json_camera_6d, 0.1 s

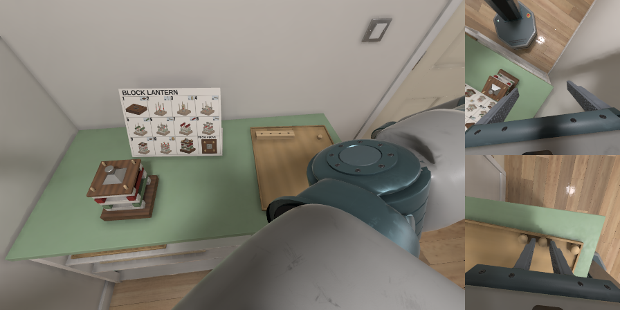R 484 103 796, 0 64 77, 9 77 -63, 38. L -568 102 232, 0 64 77, -70 55 -46, 128. Base. Head -46 50. Camera 1485, 0 -64 -77
{"right": {"position": [0.484, 0.103, 0.796], "rotation": [0.996, -0.075, 0.058, 0.095, 0.768, -0.633], "gripper": 0.038}, "left": {"position": [-0.568, 0.102, 0.232], "rotation": [0.719, 0.535, -0.444, -0.695, 0.554, -0.458], "gripper": 0.128}, "base": [0.000, 0.000, 0.000], "head": [-0.802, 0.879]}

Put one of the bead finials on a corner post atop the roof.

{"right": {"position": [0.484, 0.105, 0.798], "rotation": [0.996, -0.074, 0.059, 0.095, 0.767, -0.634], "gripper": 0.038}, "left": {"position": [-0.568, 0.103, 0.232], "rotation": [0.719, 0.536, -0.442, -0.695, 0.555, -0.457], "gripper": 0.128}, "base": [0.000, 0.000, 0.000], "head": [-0.801, 0.879]}
